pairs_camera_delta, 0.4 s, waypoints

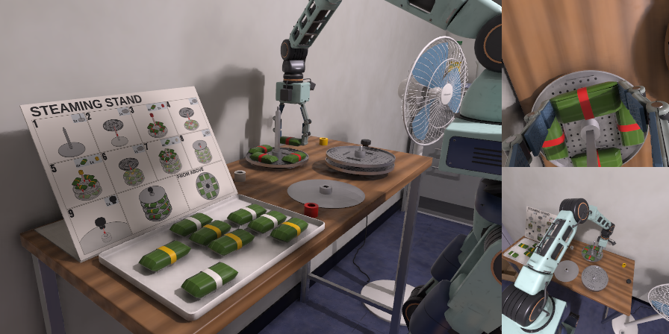R 134 -97 1288, 0 95 30, 80 18 -58, 89. Base. Camera 379, 1 -95 -31

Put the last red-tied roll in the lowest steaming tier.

position x=-5 y=+9 z=+8 rotation rx=+0.5 ry=+2.2 rz=+1.3 grip=-5 | base forward=+0 left=+0 turn_left=+0.0
